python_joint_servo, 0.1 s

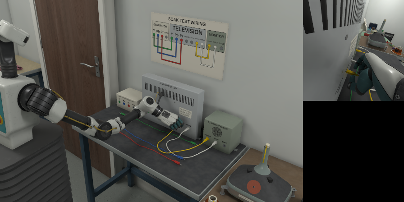R joints 46 16 54 -40 -71 104, 638 -518 841, 44 -27 -86, -16 -96 22, 10, tips 17 29 106, 17 65 108, 6 43 73, -10 40 64, -22 39 58. Torso joints 272. Base. Camera -628 -1156 1703, 75 49 -44, 54 -84 0
arm.servo_j([0.797, 0.273, 0.940, -0.698, -1.233, 1.815])
arm.gripper.move(0.010)
arm.move_thumb(0.017, 0.029, 0.106)
arm.move_index(0.017, 0.065, 0.108)
arm.move_middle(0.006, 0.043, 0.073)
arm.move_ring(-0.010, 0.040, 0.064)
arm.move_little(-0.022, 0.039, 0.058)
torso.move(0.272)
base.move(0.000, 0.000, 0.000)

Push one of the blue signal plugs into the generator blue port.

arm.servo_j([0.748, 0.282, 1.085, -0.666, -1.313, 1.756])
arm.move_index(0.017, 0.065, 0.107)
arm.move_middle(0.006, 0.044, 0.074)
arm.move_ring(-0.010, 0.040, 0.066)
arm.move_little(-0.021, 0.039, 0.060)
